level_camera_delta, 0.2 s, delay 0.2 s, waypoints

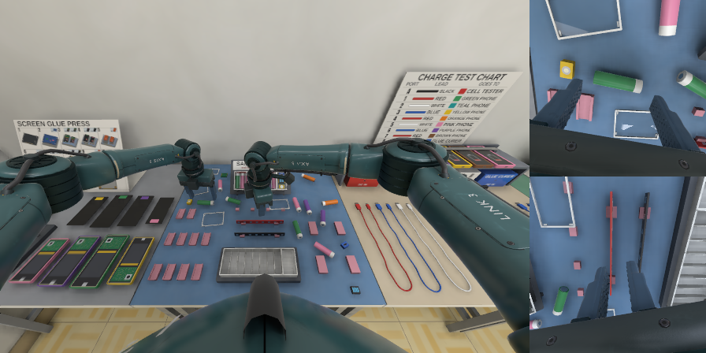R -14 464 366, 0 100 -1, 25 -1 -97, 22. L -240 508 465, 0 100 0, 100 0 -7, 80. Base. Head 0 41. Camera 562, 0 66 75, 100 0 0

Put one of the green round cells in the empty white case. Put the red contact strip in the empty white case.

R455547511501529500500 L500505502501500500500 B500500500 E500500
